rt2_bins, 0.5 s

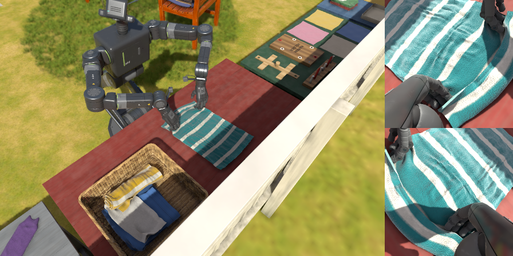R 534 -108 812, -44 0 -90, 84 34 -41, 50, tips 15 15 124, 21 78 125, 6 84 123, -12 83 121, -27 80 109. L 529 109 811, -44 0 -90, -84 34 42, 50, tips 15 -16 124, 21 -78 125, 4 -83 124, -12 -82 120, -28 -80 109. Base. Camera 1262 -702 1951, -41 45 -79, 72 69 2

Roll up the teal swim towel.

0 132 130 142 128 86 128 128 128 128 128 128 128 128 127 123 130 128 124 129 128 128 128 134 124 142 127 84 128 131 128 128 128 128 129 128 128 134 129 127 130 128 128 128 128 128 128 128
